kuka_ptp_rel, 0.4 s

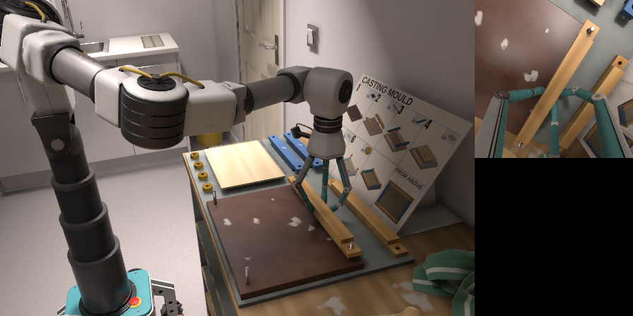R joints 67 56 -76 88 78 -84 30, 605 -403 914, 0 2 -100, 100 1 0, 31, tips 0 -28 199, 16 11 199, -15 11 199. Torso joints 448. Base. Camera 236 -1099 1459, 21 86 -47, 96 -27 -6

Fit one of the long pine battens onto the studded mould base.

PTP_REL {A1 0.12, A2 -0.46, A3 -2.08, A4 -1.07, A5 0.08, A6 2.07, A7 -0.18}
GRIP(15.6)
SET_index({index_x 1.1, index_y -1.2, index_z -0.2})
SET_middle({middle_x 0.5, middle_y 1.4, middle_z -0.5})
